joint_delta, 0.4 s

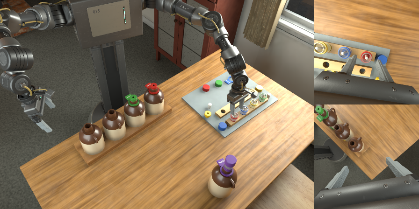R joints 127 39 -132 73 -70 42 -132, 602 -394 389, 6 25 -97, 97 -26 0, 110. L joints 90 33 -127 45 -51 19 -54, 688 485 118, 21 5 -98, 23 -97 0, 57. Torso joints 760. Base. Camera 1370 -266 1234, -60 26 -76, 39 92 0

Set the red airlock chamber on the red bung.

R499500500499500500500500 L489493502489506499505500 B500500500
